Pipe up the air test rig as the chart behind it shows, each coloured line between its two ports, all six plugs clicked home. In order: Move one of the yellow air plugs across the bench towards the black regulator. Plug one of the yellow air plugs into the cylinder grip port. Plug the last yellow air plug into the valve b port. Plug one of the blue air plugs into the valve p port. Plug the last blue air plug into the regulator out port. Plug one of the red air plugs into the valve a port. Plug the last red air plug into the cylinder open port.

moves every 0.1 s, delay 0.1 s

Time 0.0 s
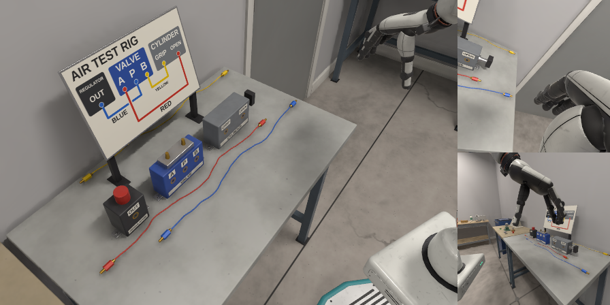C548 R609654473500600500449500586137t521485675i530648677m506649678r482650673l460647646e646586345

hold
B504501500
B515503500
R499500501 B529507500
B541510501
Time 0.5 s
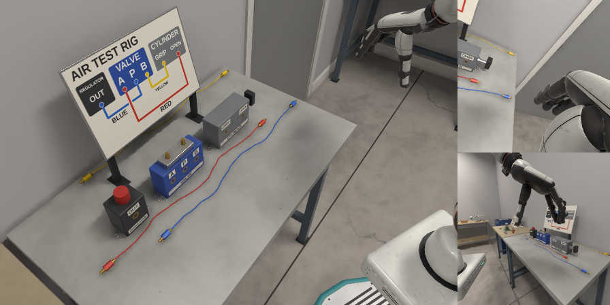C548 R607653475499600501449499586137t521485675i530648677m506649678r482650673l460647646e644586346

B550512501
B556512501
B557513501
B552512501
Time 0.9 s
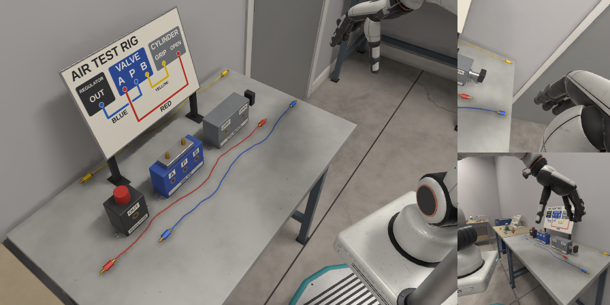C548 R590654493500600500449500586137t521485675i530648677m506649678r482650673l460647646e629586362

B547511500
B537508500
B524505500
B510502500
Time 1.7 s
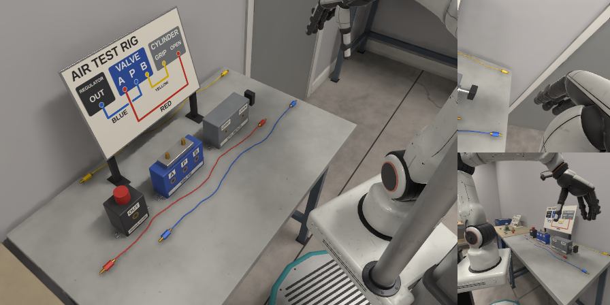C548 R576654507500600500449500586137t521485675i530648677m506649678r482650673l460647646e613586379

hold
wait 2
Ri499500500m500491500r500498500
Ri496500500m500463493r500472500l501489505
Ri493500500m501429466r501427480l505450508
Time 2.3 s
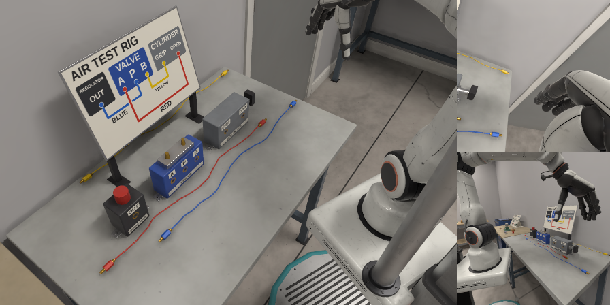C548 R576654507500600500449500586137t521485675i529649677m506642678r482647673l460646646e613586379

Ri493500499m503429436r503415438l510415480
Rm503460446r503447427l509427438
Rm502488472r502485454l505468436
Rm500497490l501497467
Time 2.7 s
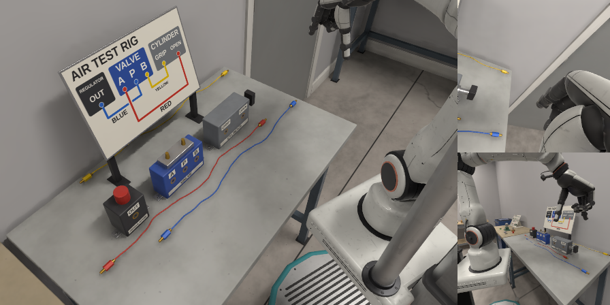C548 R576654507500600500449500586098t521484675i522644678m508563614r485556604l471553606e613586379

Rm500499493r501500497l500502490
R499501501t500502501i500499500r500501494l500501496
R494505505500499500500t500508501i500493500
R488510511500498500500t500511502i500492500
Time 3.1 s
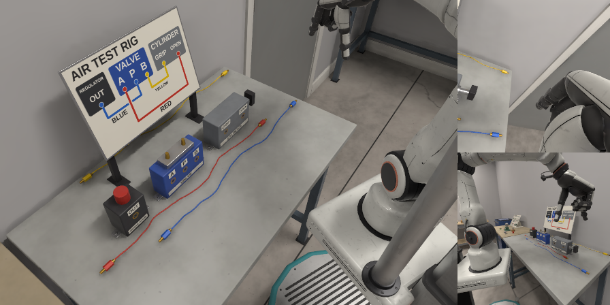C548 R575654508500600500449500586095t521485676i521640679m509562606r486557595l470556585e613586380

R480517518500496500500t500513501i500499499
R475522523500495500500i500498499
R469527528500495500500t499500500i500494501m500500498r500500499l501500499
R466530531501494501500t500493499i500499500m500500499r501500500l501500500
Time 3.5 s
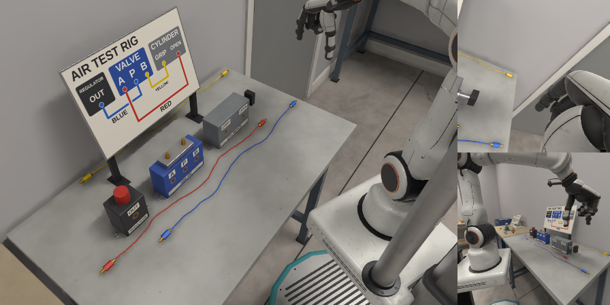C548 R566662516501600499443501582077t522500678i522634678m509562606r486557594l469556585e611585390

R463531533501494501500t500499499i500501500r500500501
R464530532501494501500t500499498m500500501r500500501
R464531532502494502500t500501499
R464531532502494502500t500501500
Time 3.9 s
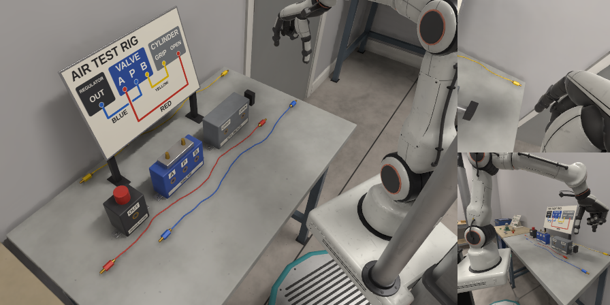C548 R550676530501600498436502577081t521496677i521633678m509562605r486557594l470556585e605587411

R464530532502494501500t500513502i500487501m500500497r500500497l500500498
R464530532502494501500t500503500i500500499m501500500r500500499l500499500
R463531533502494502500t500505500i500496500m500500499r500500499l500500499
R464530533502493502500t500496499i500507499m500500502r500500501l500500501
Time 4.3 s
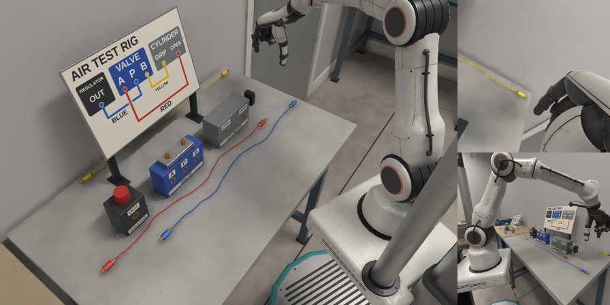C548 R534690545502600498429502570072t521503677i521629678m509562604r486557593l470555584e597595431

R464530533502494502500
R464531532502494502500m500500501
R467532529502494502500
R470533527502496502500
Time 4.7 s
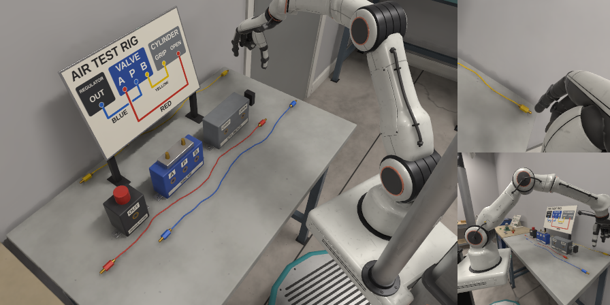C548 R517704559501600498422502562076t521500677i521633678m509562606r486557594l470555585e587610450

R476533520502497501500
R484530513
R492521507502500502500
R496514504
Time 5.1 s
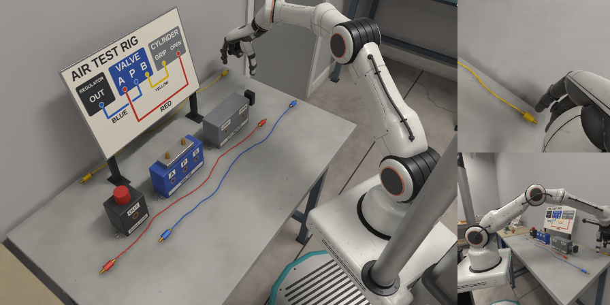C548 R508718567502600499419502559076t521500677i521633678m509562606r486557594l470555585e580626461

R499506501
hold
hold
R501499500
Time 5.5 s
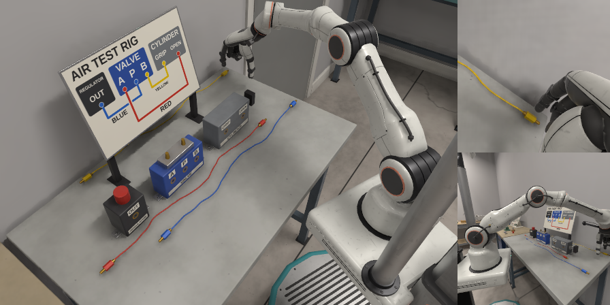C548 R507721567500600500420500559076t521500677i521633678m509562606r486557594l470555585e579628462

hold
R499501501
R496504503
R493508505
R490511507
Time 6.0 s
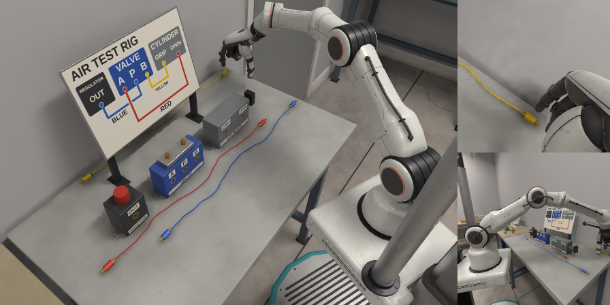C548 R506722568500600500420500560076t521500677i521633678m509562606r486557594l470555585e578630462

R490513507
R493514505
R496512503
R499508501
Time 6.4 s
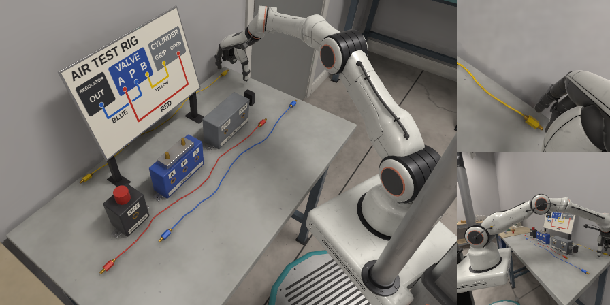C548 R502728571500600499420501559076t521500677i521633678m509562606r486557594l470555585e576638466

hold
R501500499
hold
hold
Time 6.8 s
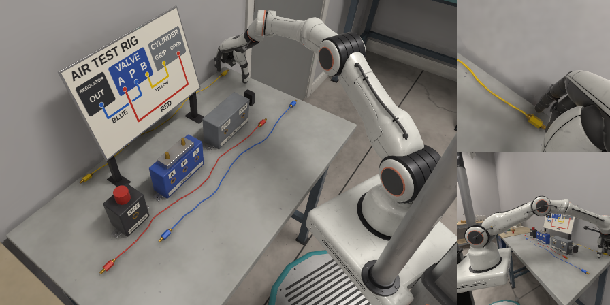C548 R502730572500600500420500559076t521500677i521633678m509562606r486557594l470555585e575640466

hold
hold
R502498499
hold
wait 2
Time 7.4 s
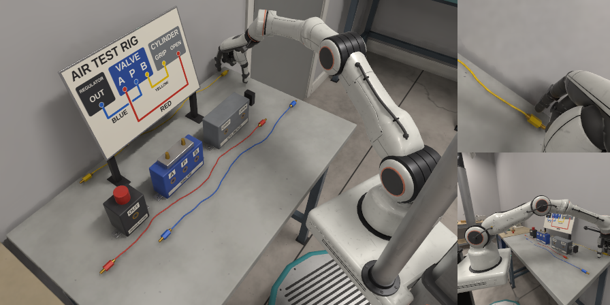C548 R502730572500600500420500560076t521500677i521633678m509562606r486557594l470555585e576639466

hold
R500501499
R500503499
R501504499
R501503499
R501503499
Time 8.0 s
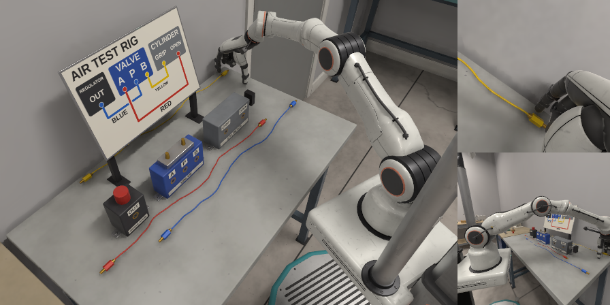C548 R502731572500600500420500559076t521500677i521633678m509562606r486557594l470555585e575640466

R501503499
R501503499
R501499499
hold
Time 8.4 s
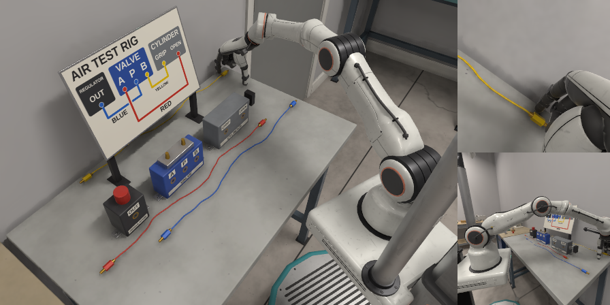C548 R502733572500600500420500559077t521500677i521633678m509562606r486557594l470555585e575640466

hold
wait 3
R503498497
R506497495
R510497492
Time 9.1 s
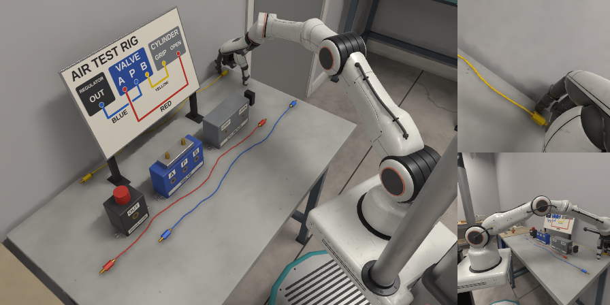C548 R503732571500600500420500560077t521500677i521633678m509562606r486557594l470555585e576639466

R513498489
R517499487
R519498486
R515493489
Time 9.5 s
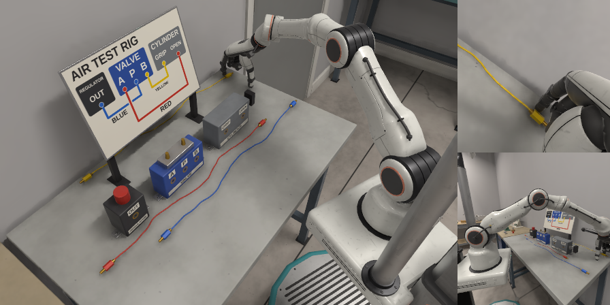C548 R509732567500600501420499560077t521500677i521633678m509562606r486557594l470555585e578632463

R509487493
R503485497
R501487499
R500492500
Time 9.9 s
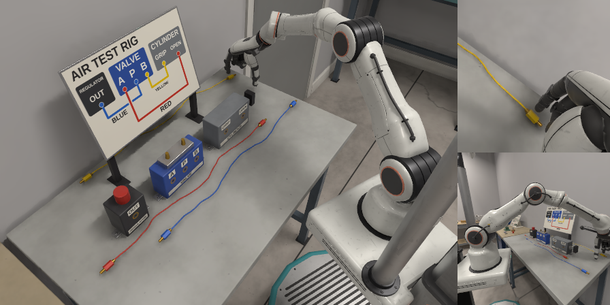C548 R512727564500600501420499560077t521500677i521633678m509562606r486557594l470555585e581625460

hold
hold
hold
R500498500t500505500i500493500
R500498501t500511500i500487500
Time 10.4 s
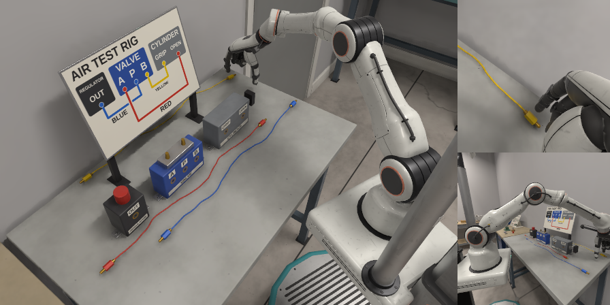C548 R512726564500600500420500560076t521500677i521633678m509562606r486557594l470555585e581625460

R500498503t500511500i500487500
R500498504t500511500i500487500
R499497506t500510500i500487492
R498495509t500509497i500488486
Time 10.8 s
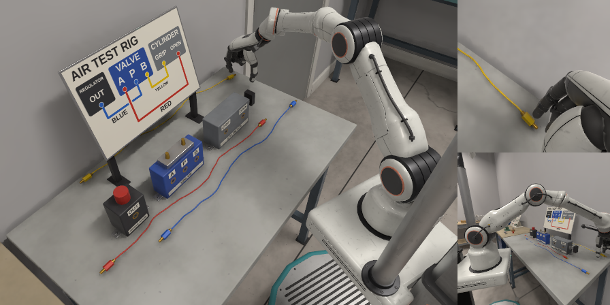C548 R511725566500600500420500559053t521514677i522615677m509562606r486557594l470555585e581626461

R497494512t500509492i502489481
R496494514t500509485i502490487
R496494514t501507486i502490494
R497494514500500500500t500504490i501492499
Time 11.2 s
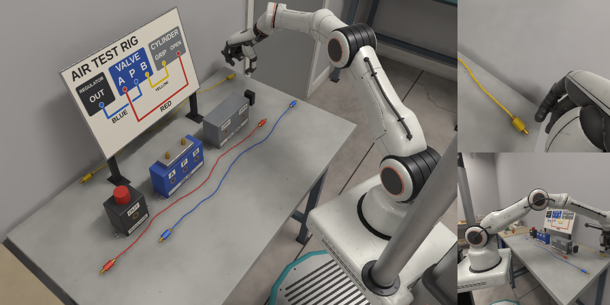C548 R509723572500600500420500559032t522528665i524598657m509562606r486557594l470555585e580632464

R497494512t501507492
R497496509t502511495
R498497506t502510497
R500498503t500500501i501495498m500500499r500500499l501500499
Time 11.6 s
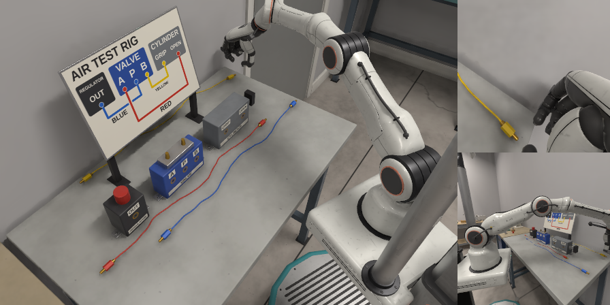C548 R508722577501600499420501559018t524538655i524592657m509561606r486557594l470555585e578640468

R501498501t500499500i500499500m500501500r499500500l501500500
Rt500500499i500499499
R500499499t501508497i501495498m500500497r500501497l500501498
Rt501503500i500501500m500500501r500500501l500500501
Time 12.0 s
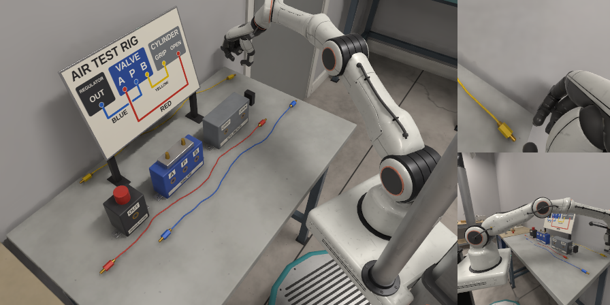C548 R508721578500600500420501559016t524539654i525590656m509562605r485557593l470555584e578642468

Rt500501501m500500501r500500501l500500501
R501499499
R500500499
R498504497500503500500
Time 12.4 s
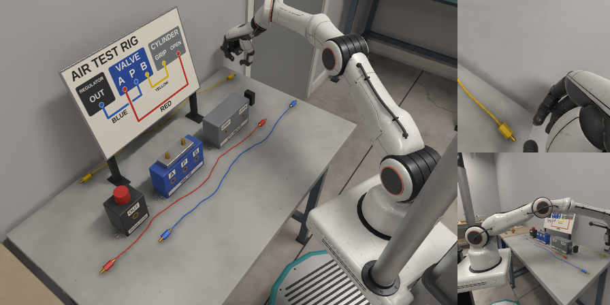C548 R508721578500600500420500559014t524542655i525591656m509562605r486557594l469556585e578642468

R494509495500507500500
R491515493501512500500
R489520491501515500500
R490521492501513500500
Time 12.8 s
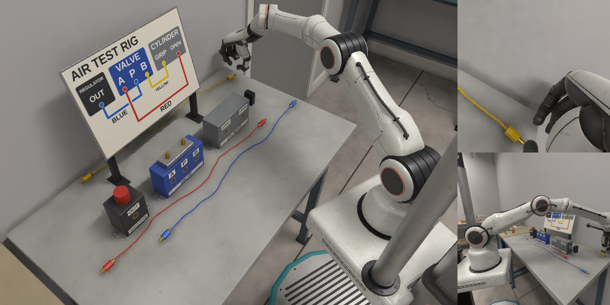C548 R505727576500600499428501570014t524542655i525591656m509562605r486557594l469556585e576639466

R492519494501510500500
R496514496
R499509497
hold
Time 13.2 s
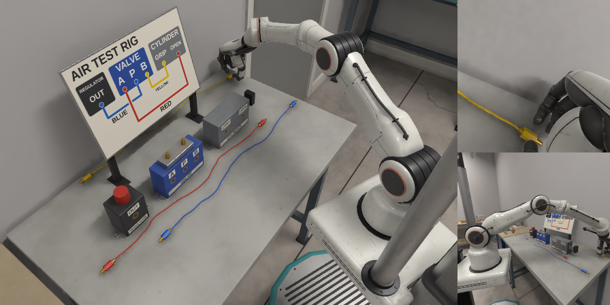C548 R502735574500600500437500578014t524542655i525591656m509562605r486557594l469556585e573638464

hold
R501499500
R501499500500501500500
hold
hold
